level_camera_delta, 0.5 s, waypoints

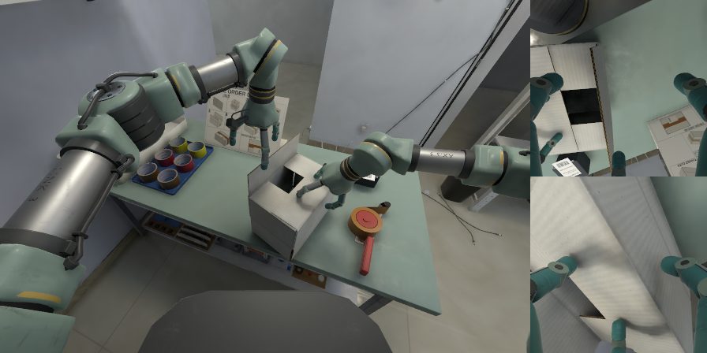R 157 505 421, -36 89 29, -22 23 -95, 100, tips 0 -58 147, 51 29 147, -50 29 147. L -22 373 475, -9 100 3, -97 -10 24, 130, tips 0 73 147, 63 -36 147, -63 -36 147. Base. Head 0 46. Camera 709, 0 72 69, 100 0 0

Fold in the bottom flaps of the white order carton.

R502504500500500498485t500500500i500500500m507498501 L522549468500490499499i500500500m501500500 B500500500 E501500
